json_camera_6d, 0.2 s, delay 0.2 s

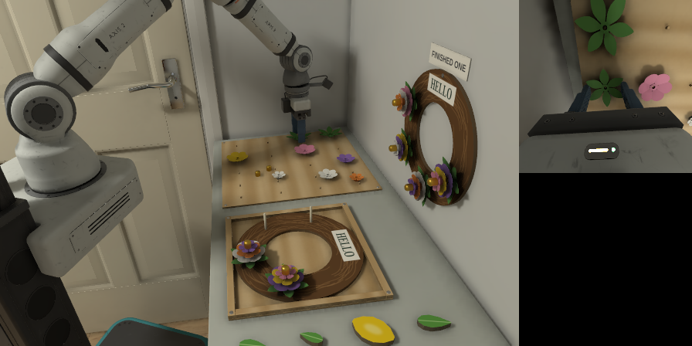R 116 -116 1153, 8 87 49, 17 48 -86, 56. Base. Camera 499, -8 -87 -50
{"arm": {"position": [0.116, -0.116, 1.153], "rotation": [0.982, -0.155, 0.106, 0.168, 0.477, -0.863], "gripper": 0.056}, "base": [0.000, 0.000, 0.000]}

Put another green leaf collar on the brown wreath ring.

{"arm": {"position": [0.112, -0.143, 1.129], "rotation": [0.977, -0.168, 0.128, 0.194, 0.472, -0.860], "gripper": 0.054}, "base": [0.000, 0.000, 0.000]}
